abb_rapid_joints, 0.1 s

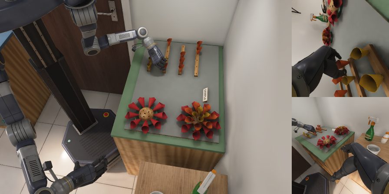R joints 17 44 -11 45 65 -104 -47, 501 -123 174, -55 42 -72, 52 85 10, 96, tips 15 -12 123, 21 106 124, 4 106 125, -13 107 122, -28 104 102. L joints -22 -22 89 86 71 -67 -130, 245 544 66, 35 52 -78, -81 58 2, 26, tips 15 -18 125, 15 -75 126, 6 -43 74, -10 -40 66, -21 -39 59. Torso joints 698. Base. Camera 899 -103 1066, -45 34 -83, 65 76 -5
T_ROB_R: MoveAbsJ [16.5,44.3,-11.2,44.8,65.3,-103.9,-46.9], vmax, fine, tool0;
T_ROB_R: g_MoveTo 96.0;
T_ROB_R: Set_thumb [14.9,-12.0,123.1];
T_ROB_R: Set_index [21.1,105.6,124.2];
T_ROB_R: Set_middle [4.0,106.3,125.3];
T_ROB_R: Set_ring [-12.5,106.7,121.6];
T_ROB_R: Set_little [-28.1,104.3,102.2];
T_ROB_L: MoveAbsJ [-22.0,-21.9,89.1,86.3,70.7,-67.4,-129.8], vmax, fine, tool0;
T_ROB_L: g_MoveTo 25.7;
T_ROB_L: Set_thumb [15.1,-18.4,124.6];
T_ROB_L: Set_index [15.4,-75.0,125.5];
T_ROB_L: Set_middle [5.9,-43.3,73.7];
T_ROB_L: Set_ring [-9.9,-40.0,66.0];
T_ROB_L: Set_little [-21.1,-38.9,59.4];
Set_torso [698.2];
Set_base [0.0,0.0,0.0];

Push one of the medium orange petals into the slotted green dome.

T_ROB_L: MoveAbsJ [-23.4,-22.0,89.9,85.2,70.9,-66.6,-130.3], vmax, fine, tool0;
T_ROB_L: g_MoveTo 25.6;
T_ROB_L: Set_thumb [15.2,-18.5,124.6];
T_ROB_L: Set_index [15.4,-74.5,125.7];
T_ROB_L: Set_middle [5.8,-43.4,73.9];
T_ROB_L: Set_ring [-9.9,-40.0,65.5];
T_ROB_L: Set_little [-21.6,-39.0,58.9];
